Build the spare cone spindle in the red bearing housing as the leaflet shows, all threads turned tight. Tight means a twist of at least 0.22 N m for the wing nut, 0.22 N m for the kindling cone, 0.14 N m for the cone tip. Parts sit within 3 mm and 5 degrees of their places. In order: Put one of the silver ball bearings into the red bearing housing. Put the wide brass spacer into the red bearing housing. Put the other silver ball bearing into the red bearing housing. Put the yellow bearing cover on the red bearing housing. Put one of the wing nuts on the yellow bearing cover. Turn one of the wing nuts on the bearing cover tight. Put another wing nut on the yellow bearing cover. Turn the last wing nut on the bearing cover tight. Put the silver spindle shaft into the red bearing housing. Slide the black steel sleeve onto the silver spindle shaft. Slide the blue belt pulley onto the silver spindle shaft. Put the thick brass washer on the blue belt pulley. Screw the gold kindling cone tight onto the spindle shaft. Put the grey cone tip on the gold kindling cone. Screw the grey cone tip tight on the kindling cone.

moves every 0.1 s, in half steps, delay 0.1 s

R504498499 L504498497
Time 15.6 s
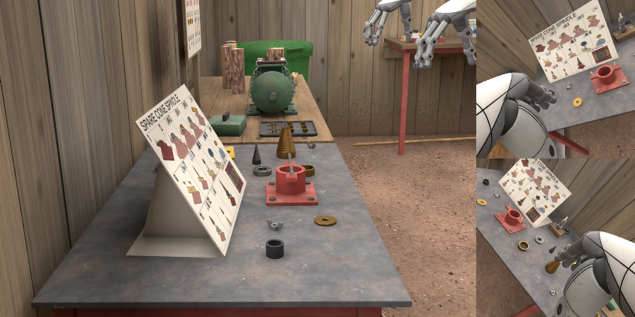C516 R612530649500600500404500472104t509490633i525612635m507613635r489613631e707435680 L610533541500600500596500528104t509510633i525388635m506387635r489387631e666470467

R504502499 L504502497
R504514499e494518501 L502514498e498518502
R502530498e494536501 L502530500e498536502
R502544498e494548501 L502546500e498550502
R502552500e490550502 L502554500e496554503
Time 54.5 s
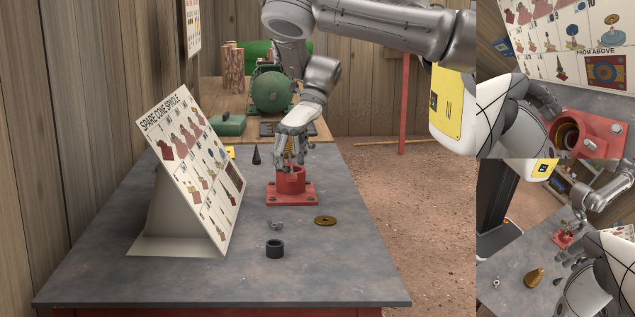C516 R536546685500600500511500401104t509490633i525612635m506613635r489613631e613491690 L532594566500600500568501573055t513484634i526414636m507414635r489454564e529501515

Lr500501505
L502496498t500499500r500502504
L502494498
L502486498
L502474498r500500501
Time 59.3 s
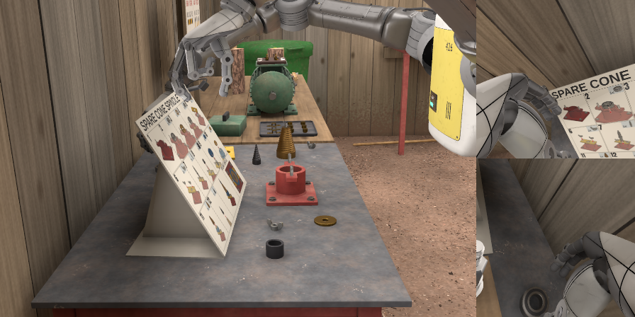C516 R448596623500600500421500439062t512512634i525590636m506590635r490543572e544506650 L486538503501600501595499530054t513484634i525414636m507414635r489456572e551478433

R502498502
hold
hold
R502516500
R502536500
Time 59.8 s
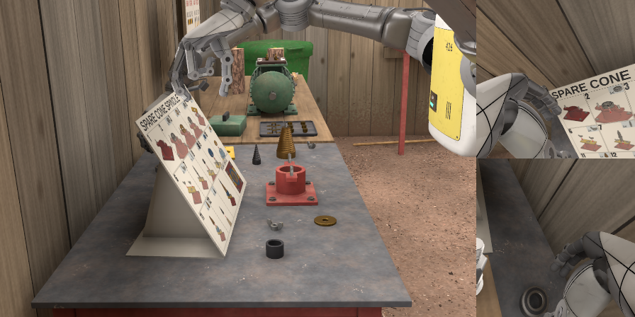C516 R448596624500600500421500439062t512512634i525590636m506590635r490543572e544506651 L486538503501600501595499530054t513484634i525414636m507414635r489456572e551478433

R502554500e486540486
R502556500
R502548500
R502534500500502502500
R504516499
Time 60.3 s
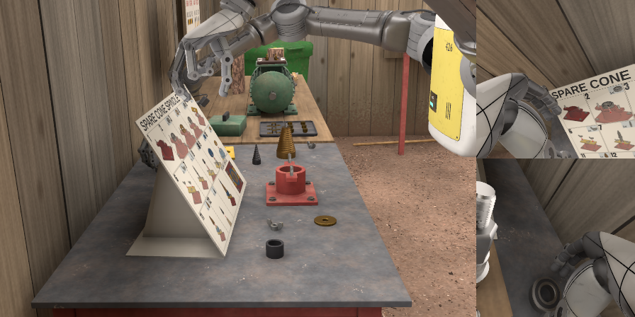C516 R447609624501600500421500439062t512512634i525590636m506590635r490543572e541515649 L486538503501600501595499530054t513484634i525414636m507414635r489456572e551478433

hold
hold
R502496500
Rt500502500i500499500m500498500
Rt501505500i500495500m500495500
hold
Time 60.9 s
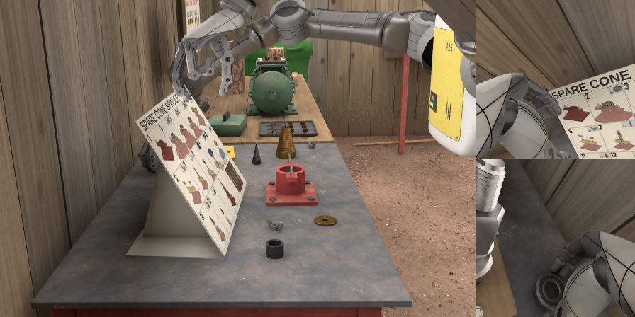C516 R447610624500600500420500440059t512513634i525588636m506588635r490543572e541515649 L486538503501600501595499530054t513484634i525414636m507414635r489456572e551478433

Rt501505500i500495500m500495500
Rt501504500i500495500m500495500
Rt501504500i500495500m500495500
Rt501503500i500495500m500495500
Rt500499500i500499500m501500500
Rt501510499i500495499m500496499r500501498
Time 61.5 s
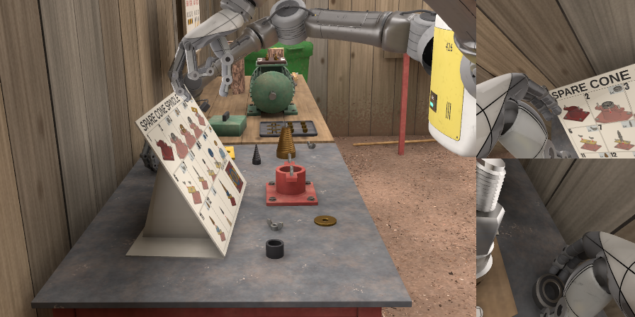C516 R447610624500600500420500440047t513518634i526581636m506581636r490543572e541515649 L486538503501600501595499530054t513484634i525414636m507414635r489456572e551478433

Rt502522496i499490498m500491497r500500497
Rt503530493i499486497m499487496r500500497
R502490500t502528493r500500497
R502480500t502529493i498484497m500485496r500500497
R502454500t502528493r500500497
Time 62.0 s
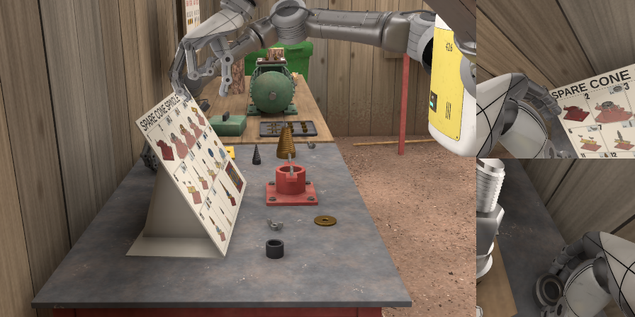C516 R447610624500600500420500440044t514521634i526581635m506581635r490543568e542515649 L486538503501600501595499530054t513484634i525414636m507414635r489456572e551478433

R504426499t502528493r500500497
R502388498t502529493m500486496r500500497e510438498
R504364497t503529493r500501497e513426496
R502348498t503529492r500501497e519424495
R504350497t503529492e522434496
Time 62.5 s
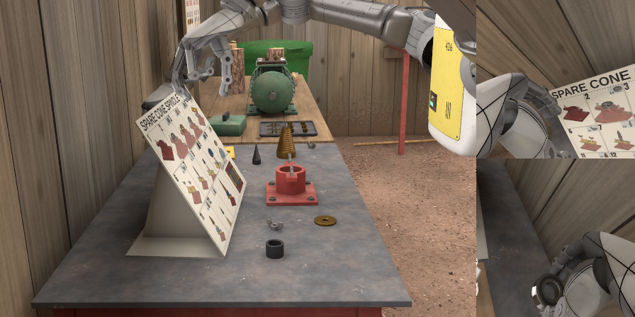C516 R447582624500600500420500440044t514520634i526580636m507580635r490544562e547497651 L486538503501600501595499530054t513484634i525414636m507414635r489456572e551478433

R502350498t503529492r499501498e519442493
R506354497500496500500t503529493e517448491
R527372481500486500500t503529493r499502499
R555400463500472498500t503529493
R587442439500454498500t503529493
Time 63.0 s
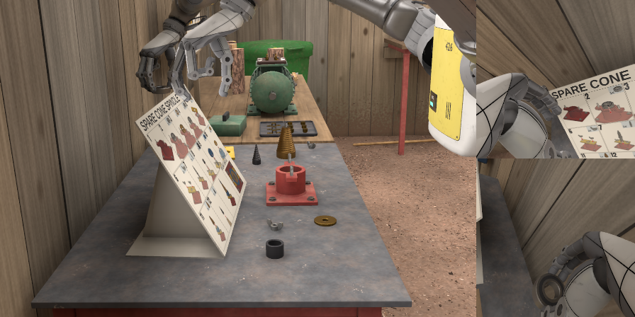C516 R451551622499600500424499435044t514520634i526580636m507580635r489546560e553484651 L486538503501600501595499530054t513484634i525414636m507414635r489456572e551478433

R609476425500442500500t503529493e536486533
R620496418500436500500t503529493e531492529
R624498413500434498500t503529493e522498523
R624500413500434498500t503529493e515504518
R624500413500434498500t503529493
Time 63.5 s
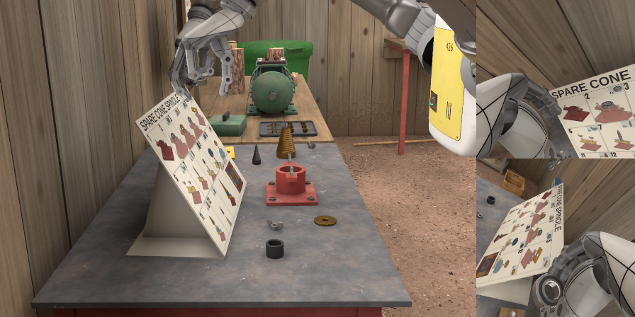C516 R478546603499600501466500406044t514520634i526580636m507580635r489546560e563479659 L486538503501600501595499530054t513484634i525414636m507414635r489456572e551478433

R624500415500434498500t503529493e498522514
R624500415499432496500t503529493e489522506
R622500415499434496500t503529493e483512493
R624500413497434496500t503529493e479502481
R624500413498434498500t503529493e473498472
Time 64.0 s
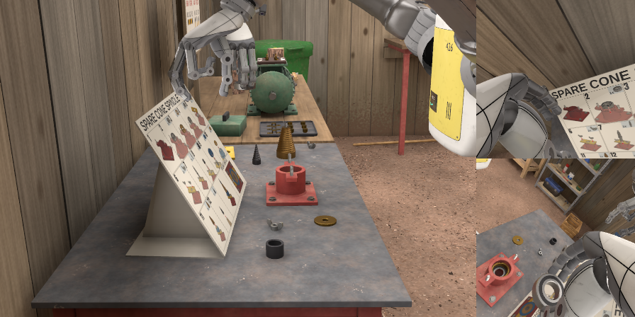C516 R512546580499600501528501404044t514520634i526580636m507580635r489546560e564480661 L486538503501600501595499530054t513484634i525414636m507414635r489456572e551478433

R618508418500436498500t503529492e466502465
R591548436500452498500t503529492e458518466
R560594460499468496500t503529493e453538475
R527628481t503529493e451556484
R511640494498494498500t503529493e453564487
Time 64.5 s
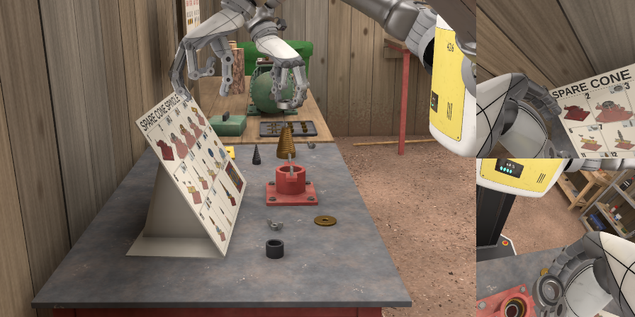C516 R531559566499600501560501420044t514520634i526580636m507580635r489546560e558482655 L486538503501600501595499530054t513484634i525414636m507414635r489456572e551478433

R504632499t503529492e460564490
R504614501t503529492e466558487
R504584501t503529492
R504558499t503529493
R504530499t503529493
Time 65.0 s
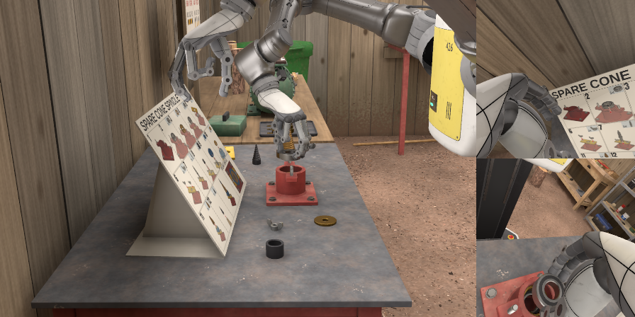C516 R531587566500600500561500421044t514520634i526580636m507580635r489546560e549496653 L486538503501600501595499530054t513484634i525414636m507414635r489456572e551478433

Rt503529493
Rt503529492
Rt503529492
Rt503529492
R500502500t503529493
R502508500t503529493
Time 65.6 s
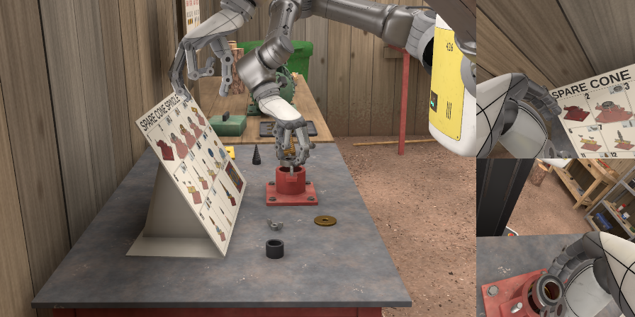C516 R531590566500600500561500420044t514520634i526580636m507580635r489546560e548498652 L486538503501600501595499530054t513484634i525414636m507414635r489456572e551478433

R502512500t503529492
R502510500t503529492
R502508500t503529492
R502508500t503529492
R502508502t503529492
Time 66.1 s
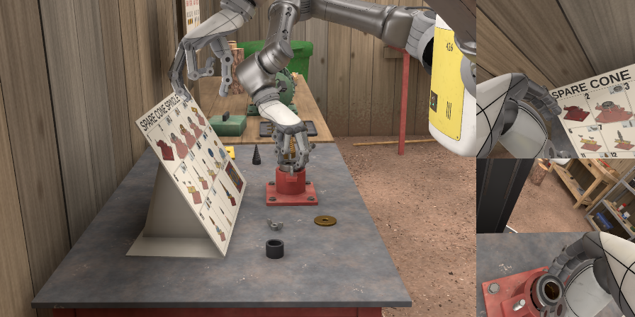C516 R531593566500600500561500420044t514520634i526580636m507580635r489546560e547500652 L486538503501600501595499530054t513484634i525414636m507414635r489456572e551478433

Rt503529492
R502502500t503529492
Rt503529492
Rt503529492
Rt502522495i498488497m500490497
R502500500t501508499i499496499m500496499
R502498500t500499500i500501500m500501500
hold
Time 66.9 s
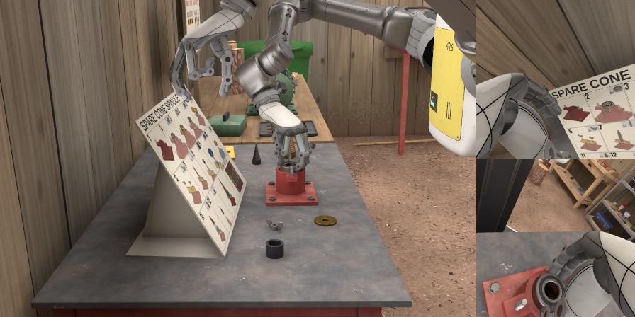C516 R531594566500600500561500420046t513519634i526581635m507581635r489546560e546501652 L486538503501600501595499530054t513484634i525414636m507414635r489456572e551478433

R502496500i500501500m500501500
R502494500t500499500i500501500m500501500
R502490500t500498500i500503500m500503500e499494496
R502486500t499496500i500504500m500504500e502492500
R502484500i500503500m500502500e502492500
R502488502t500499500i500501500r500498505
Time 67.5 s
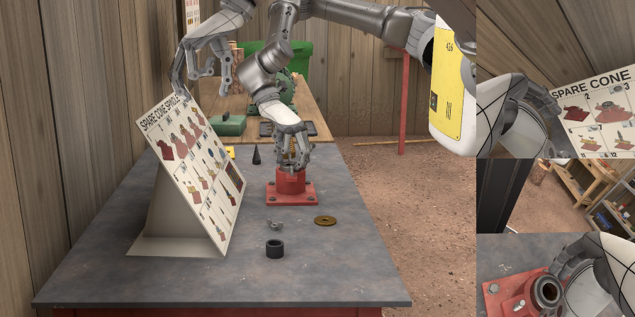C516 R531592566500600500561500420054t513515634i526585636m507585635r489546560e547499652 L486538503501600501595499530054t513484634i525414636m507414635r489456572e551478433

Rt500502500i499499500r501497507
Rr501498508
Rr500499506
Rt500502500i500498500m500498500r500500504
R502498500t501505500i500495500m500495500
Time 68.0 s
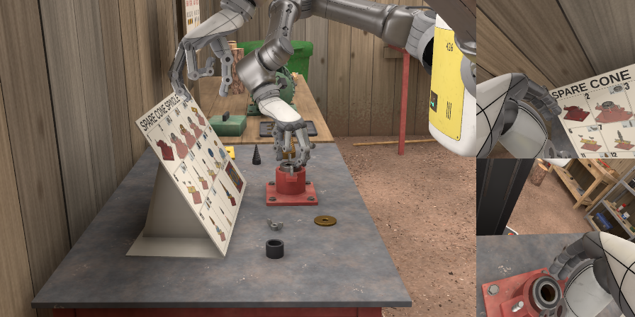C516 R531591566500600500561500420052t513516634i526585636m507585635r489544569e547498652 L486538503501600501595499530054t513484634i525414636m507414635r489456572e551478433

R502496500t501508500i500492500m500491500
Rt502510500i500490500m500490500r500500501
R502496502t502510500i500494500m500495500
R502496502t500503500i500494500m500495500
Rt500503500
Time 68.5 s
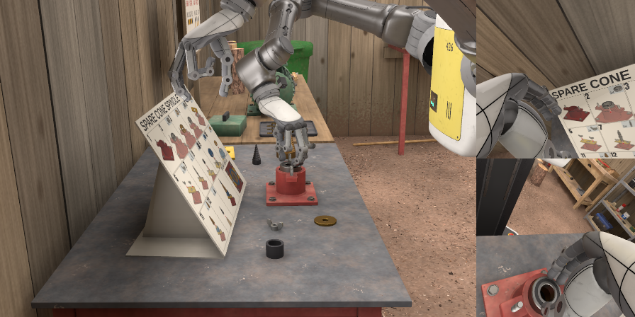C516 R531591566500600500561500420032t515527634i526575636m507574635r489544571e547498652 L486538503501600501595499530054t513484634i525414636m507414635r489456572e551478433

R502500500m500498499
R502502500t501512497i499494498m500494498r500500498
R502508500t500501500i500499500m500499500r500500499
R502512500t500505499i500497499m500497500
R502516500t499495502i501503501m500502501r500500501
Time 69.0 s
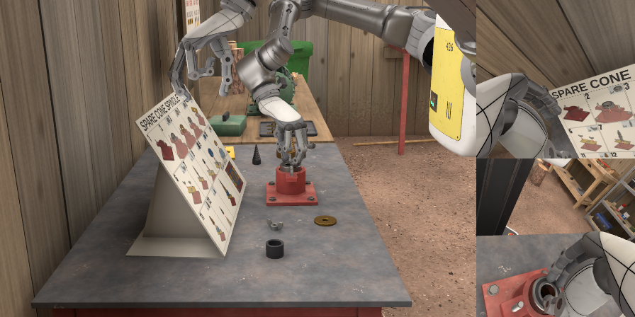C516 R531591566500600500561500420017t516535633i525568635m507569634r489544570e547499652 L486538503501600501595499530054t513484634i525414636m507414635r489456572e551478433

R502520502m500503501
R502524502t499495501i501505501
R500530502t499494502m500504502
R500530502t499493501i501506501m500505502
R502532502i501507502
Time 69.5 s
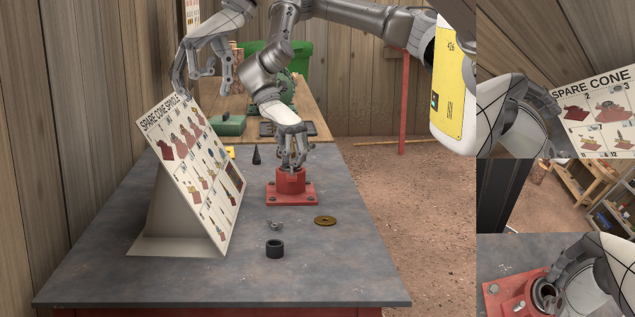C516 R532593566499600500561500420018t516534633i525567634m507568634r489544571e547500652 L486538503501600501595499530054t513484634i525414636m507414635r489456572e551478433

R502530502t498492502i501508503m500506503
Rt498491502m500506503
R503526504i501509503m500506503
Rt498489502i501510502
Ri501511502
Rt498488502i501512502m500506502
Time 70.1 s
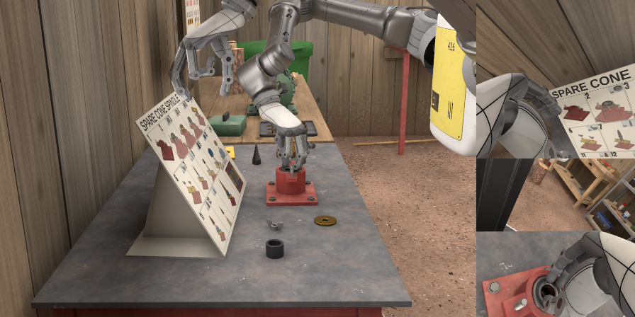C516 R531594566499600500561500420019t516534633i525569635m507570635r489544571e546501652 L486538503501600501595499530054t513484634i525414636m507414635r489456572e551478433

R502524502t498487503i501512503
R502518502t498486503i501512503m500507503e495506495
R503508504t497485503i501512503
R503498504i501512502
R503484504t498491500m501504501
R499462508500504500500i501506501
R489444518500512500500t501503499i500496499m500497499e524470520
